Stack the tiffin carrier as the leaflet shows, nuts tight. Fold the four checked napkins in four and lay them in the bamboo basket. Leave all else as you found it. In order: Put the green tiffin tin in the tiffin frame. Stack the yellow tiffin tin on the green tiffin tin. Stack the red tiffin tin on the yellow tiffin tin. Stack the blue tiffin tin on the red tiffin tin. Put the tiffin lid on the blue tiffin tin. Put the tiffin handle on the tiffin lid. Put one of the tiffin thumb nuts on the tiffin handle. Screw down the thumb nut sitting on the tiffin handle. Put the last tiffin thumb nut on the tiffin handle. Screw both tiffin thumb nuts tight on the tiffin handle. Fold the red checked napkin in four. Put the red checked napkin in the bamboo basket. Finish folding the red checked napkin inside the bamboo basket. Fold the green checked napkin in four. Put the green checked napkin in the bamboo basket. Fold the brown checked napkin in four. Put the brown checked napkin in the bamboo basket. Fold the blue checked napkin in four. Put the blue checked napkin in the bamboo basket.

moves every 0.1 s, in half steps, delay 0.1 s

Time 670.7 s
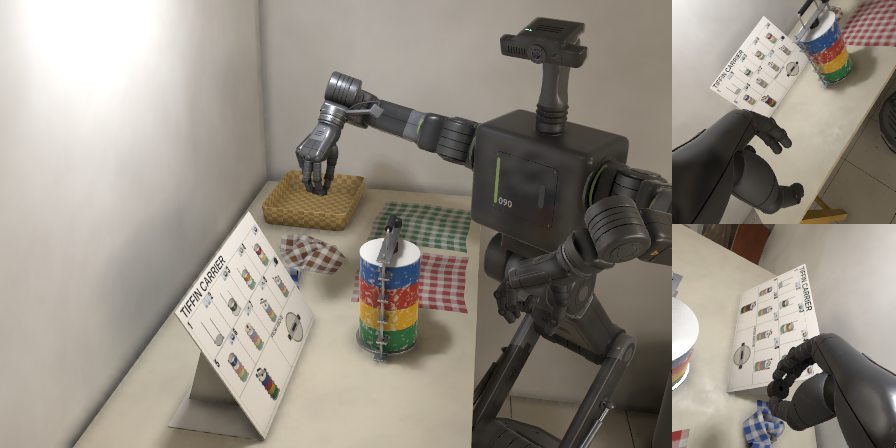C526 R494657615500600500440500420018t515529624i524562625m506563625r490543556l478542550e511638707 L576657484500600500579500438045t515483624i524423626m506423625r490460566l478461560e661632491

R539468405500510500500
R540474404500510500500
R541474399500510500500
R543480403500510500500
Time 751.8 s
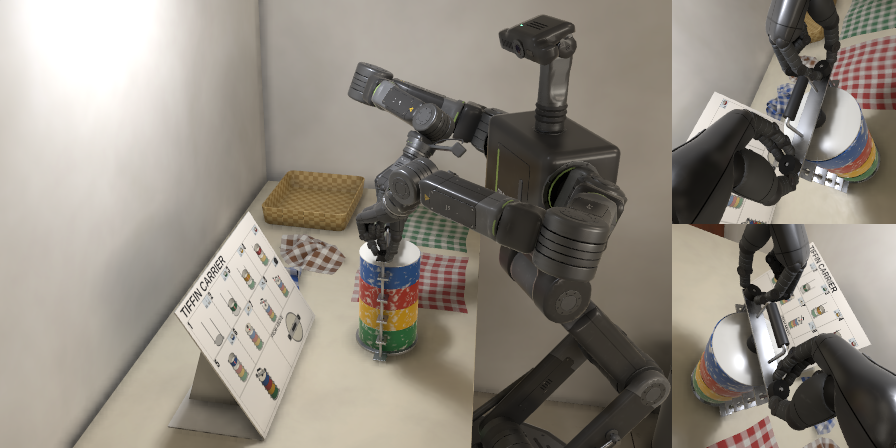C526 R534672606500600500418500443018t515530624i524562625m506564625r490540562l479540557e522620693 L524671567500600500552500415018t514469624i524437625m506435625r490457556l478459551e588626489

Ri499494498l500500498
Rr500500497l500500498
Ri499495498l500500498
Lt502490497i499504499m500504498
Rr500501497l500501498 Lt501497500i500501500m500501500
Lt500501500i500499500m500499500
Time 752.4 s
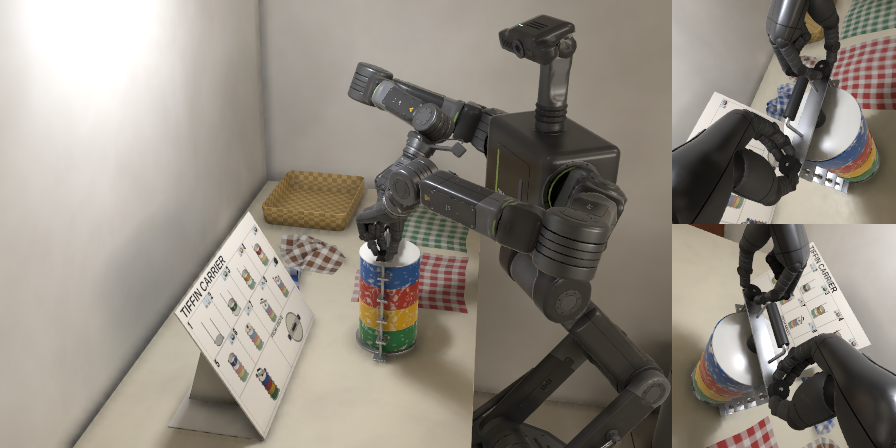C526 R534672606500600500418500443017t515530624i524561625m506564625r490540559l479540553e522620693 L524671567500600500552500415018t515469624i524437625m506435625r490457556l478459551e588626489

Lt500501500i500499500m500499500
Rr500501499l500501498 Lt500502500i500498500m500498500
Lt500502500i500497500m500497500
Lt500503500i500497500m500497500
Rr499502499 Lr500501501l500501501
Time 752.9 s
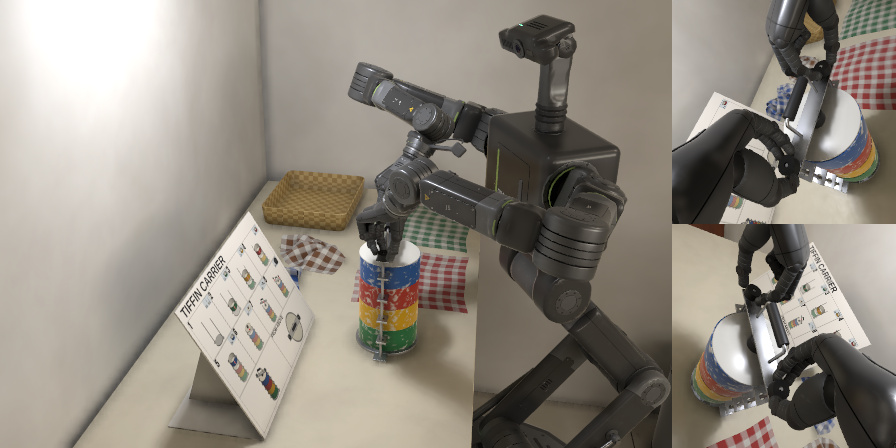C526 R534672606500600500418500443017t515530624i524562625m506564625r490542556l478542551e522620693 L524671567500600500552500415026t514473624i524433625m506431625r490457556l478459551e588626489

Lt501502500i500498500r500503503
Lr500502506l500501504
Lt501501500r500501504l501501504
Lr500500503l501501506
L502500501500498500500r500500502
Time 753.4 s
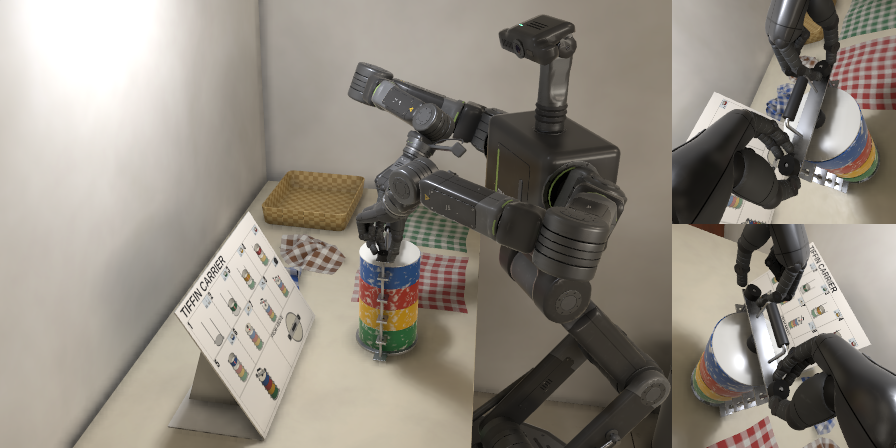C526 R534672606500600500418500443017t515530624i524562625m506564625r490543556l478542551e522620693 L524671567500600500552500415028t515474624i524432625m506431625r490460561l478460555e588626489

L503500503500484500500r500500502l500501504
L503500503500466500500r500500502l500500502e513478500
L503498503499444502500r500500502
L502498501499426502500r500500502
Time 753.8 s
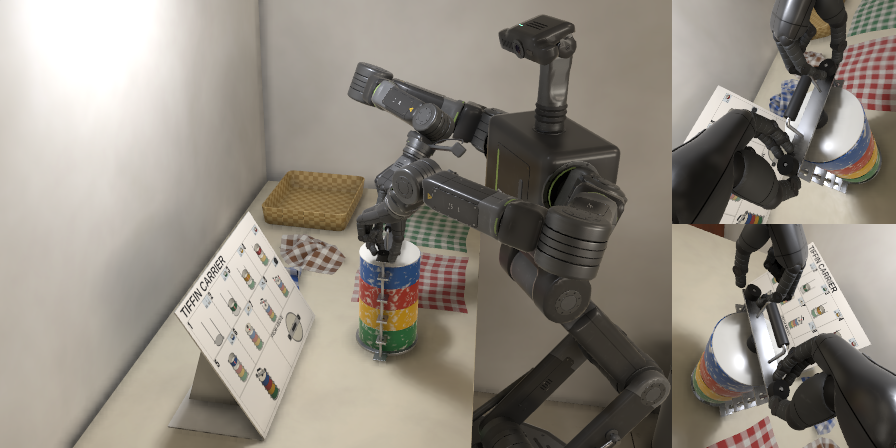C526 R534672606500600500418500443017t515530624i524561625m506564625r490543556l478542551e522620693 L524672567500600500564500423028t515475624i524432625m506431625r490460563l478461559e590622489

L503496503500418500500r500500502
L502496504500414500500
L502498504500414500500
L500498503500414500500e461454541
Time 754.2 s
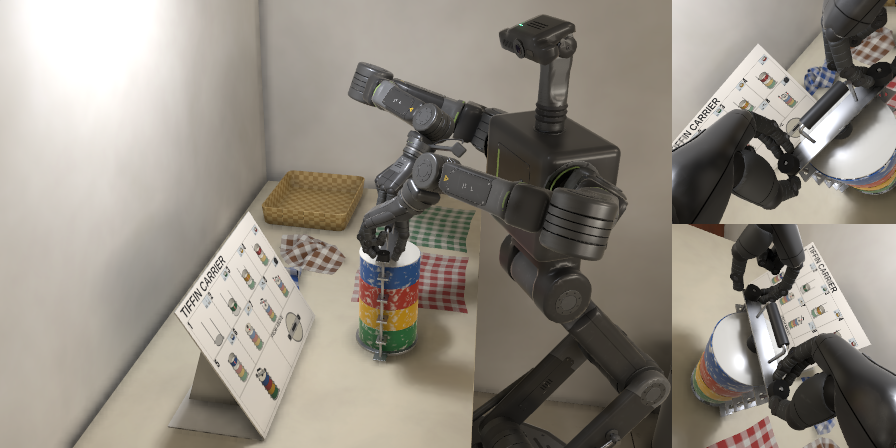C526 R534672606500600500418500443017t515530624i524562625m506564625r490543556l478542551e522620693 L525672567500600500595500468029t515475624i524432625m506431625r490460566l478461559e588615493

L500498503500414500500
L500496503500414500500
L500496503500414500500e444456568
Re502496501 L500498503500416500500
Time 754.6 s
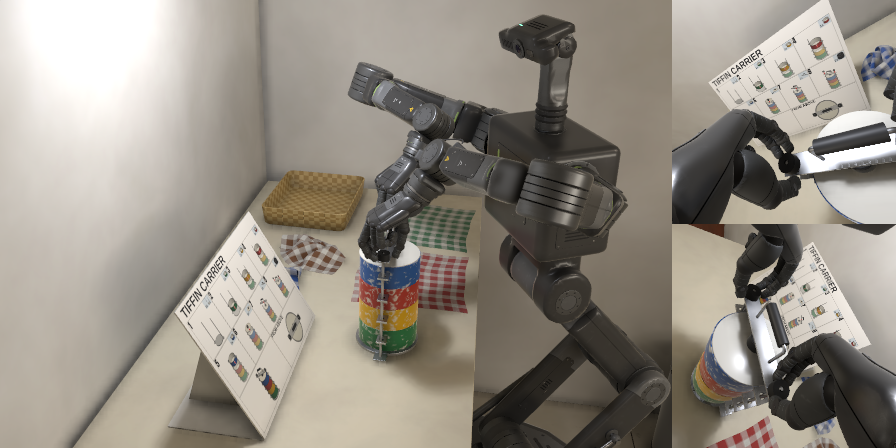C526 R534672606500600500418500443017t515530624i524562625m506564625r490543556l478542551e522620693 L524672567500600500597500525029t515475624i524432625m506431625r490460566l479461559e578606503

Rt500510497m500493497 L503498503500430500500
L503498503500448500500
R502498501t500512497m500492497 L502498501500470500500
Rt500513496i499494498
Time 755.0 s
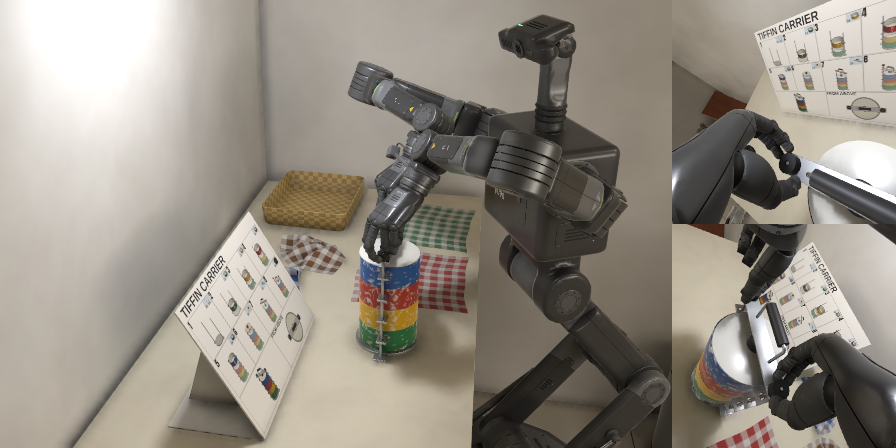C526 R534672606500600500418500443017t515530624i524562625m506564625r490543556l478542551e523620693 L524672567500600500577500563029t515475624i524432625m506431625r490460566l479461559e572602512

Rt500515495i499493498m499491496
hold
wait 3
L503496503
hold
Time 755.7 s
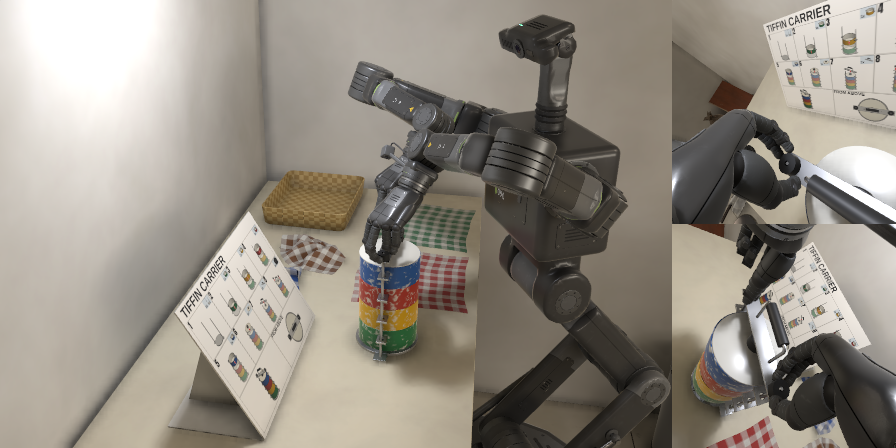C526 R534672606500600500418500443017t515531624i524561625m506564625r490543556l478542551e523620693 L524672567500600500576500565029t515475624i524432625m506431625r490460566l479461559e572602513

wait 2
Lt500498500i499502500m500503500
Lt500496500i500504500m500505500
Lt500496500i500504500
Lt500496500i500499500m500505500
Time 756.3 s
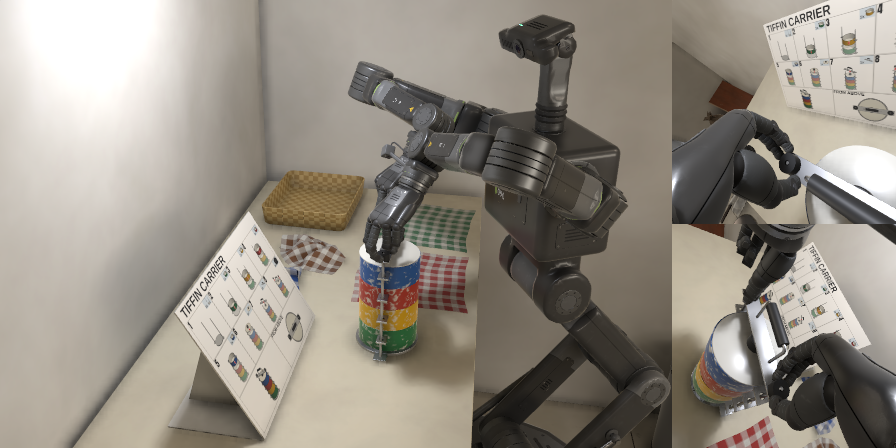C526 R534672606500600500418500443017t515531624i524561625m506564625r490543556l478542551e523620693 L524671567500600500576500565024t515472624i524433625m506434625r490460566l479461559e572602513

Lt500496500i500499500m500501500
Lm500499500
Lt500501500i500501500m500502499
Lt500495498i499504499m500505498r500500499
Lt500493498i499505499m500507498r500500497l501500497
hold
L502498504500502500500t501491498i499505499r500500497
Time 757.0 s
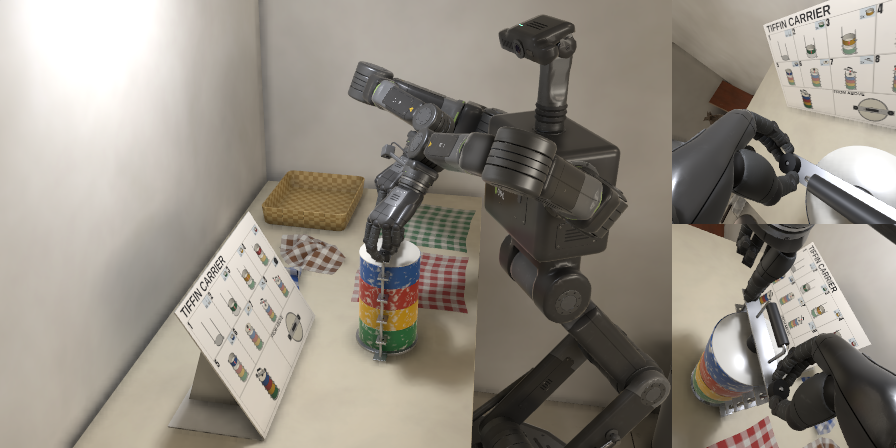C526 R534672606500600500418500443017t515531624i524561625m506564625r490543556l478542551e523620693 L524671567500600500576500565019t515469624i524434625m506436625r490460564l479461558e572602513

L502498504500510500500t501489497m500506498r500500497l501500498
L503498503500522500500t501488496i499506498m499507497l500500498
L502498501500538500500t501487496i499507498m499508497r500500497l500500498
L502498501500550500500t501485495i499508497m499509496r500500497l500500498
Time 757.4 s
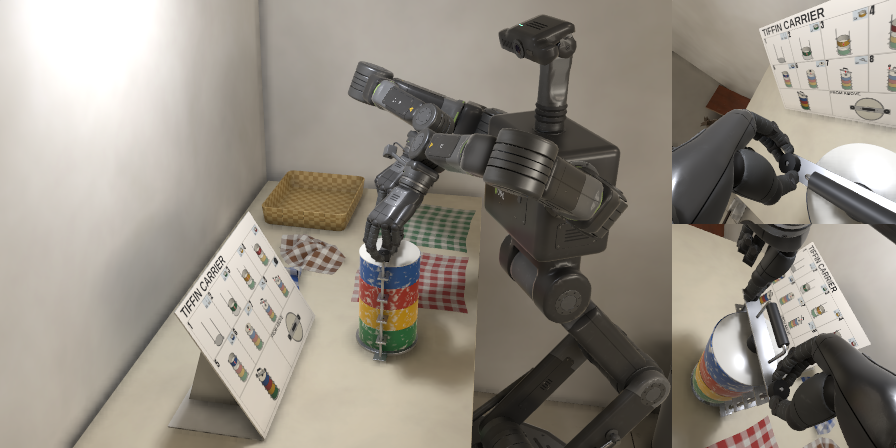C526 R534672606500600500418500443017t515531624i524561625m506564625r490543556l478542551e523620693 L524671567500600500584500554017t515468624i523434625m506437625r490460560l479461555e574604509

L502498501499554502500t501489497i500506499m500507498l500499498e535516457
L503498503502556501500r500499498l500499498
L503496503502556501500l500499498
L502498504500556500500r499499499
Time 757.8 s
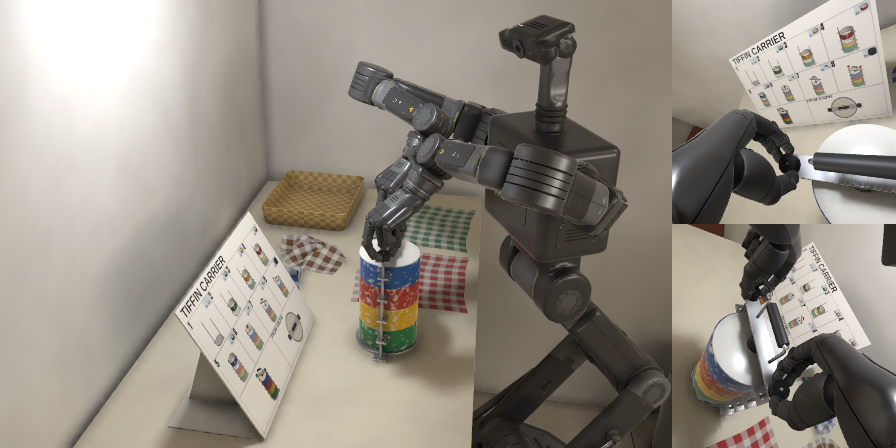C526 R534672606500600500418500443017t515530624i524561625m506564625r490543556l478542551e523620693 L524671567500600500597500524018t515468624i524434625m506437625r490460558l479460553e581608501

L502498504500556500500m500507497r499499499l500499499
L502498504500556500500t501486496i499507498m500508497
L502498504500556500500t501484495i499508498m500509496r500499499l500499499e532526467
L502498504500556500500t501483494i498508497r500499499
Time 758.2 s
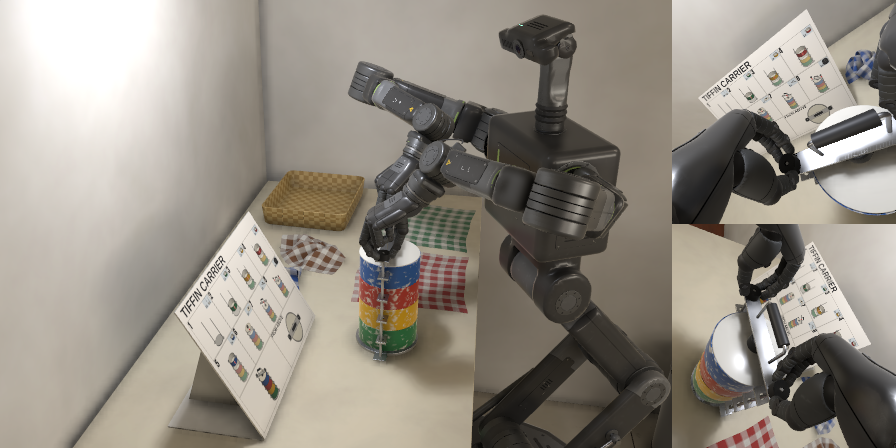C526 R534672606500600500418500443017t514530624i524561625m506564625r490543556l478542551e523620693 L524671567500600500599500487017t515468624i524435625m506437625r490459557l478459551e587614494

L502498504500556500500
L502498504500556500500r500499499
L502498504501558498500
L502496504501558498500e506520489
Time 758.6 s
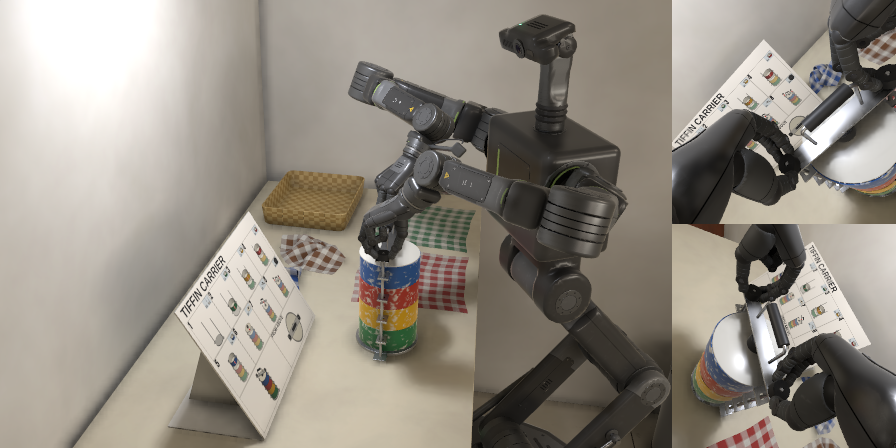C526 R534672606500600500418500443017t514530624i524561625m506564625r490543556l478542551e523620693 L524671567500600499587500451017t515468624i523435625m505437625r490458556l478458551e590619490

L503496505501556498500
L503496505500554500500
L503498505500546500500
L503498505500534500500
